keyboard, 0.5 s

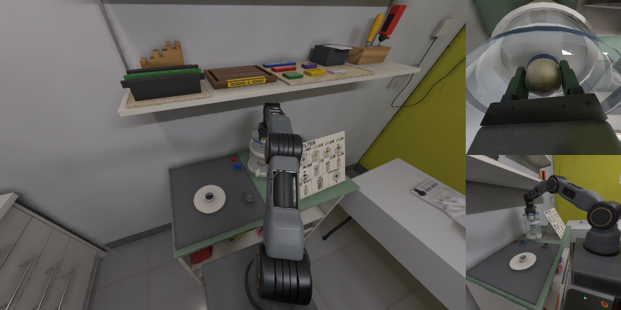R 183 533 685, 0 100 1, 52 0 -86, 55. Base. Camera 745, 0 68 73, 100 0 0

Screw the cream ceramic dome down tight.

> e4 x11
